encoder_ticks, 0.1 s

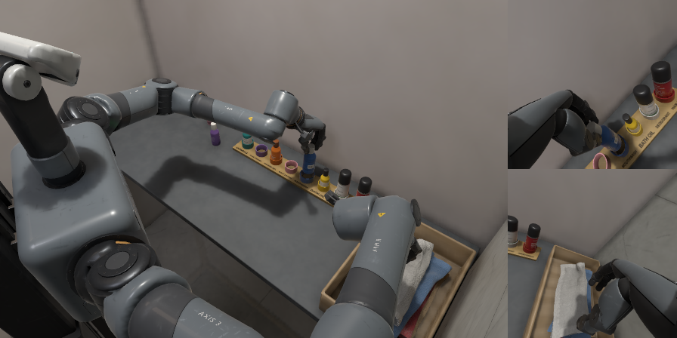R joints 91 88 -95 109 -108 52 -124, 568 -259 206, -1 -2 -100, 99 -11 -1, 58, tips 17 9 124, 27 84 125, 6 84 125, -16 84 121. L joints 51 48 -56 102 34 -79 72, 653 145 149, -1 0 -100, -98 -19 1, 14, tips 17 -32 123, 25 -64 124, 6 -62 125, -14 -58 120. Torso joints 667. Base. Camera 150 -534 933, 29 63 -72, 89 -46 -4
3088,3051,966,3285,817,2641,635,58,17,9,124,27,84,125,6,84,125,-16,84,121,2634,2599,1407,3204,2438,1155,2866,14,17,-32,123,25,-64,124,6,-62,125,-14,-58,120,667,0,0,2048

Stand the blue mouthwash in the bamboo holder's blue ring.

3088,3051,967,3285,817,2641,635,58,17,10,124,27,83,125,6,84,125,-16,84,121,2631,2597,1405,3204,2435,1157,2868,0,19,-44,120,25,-58,123,6,-57,123,-13,-58,120,667,0,0,2048
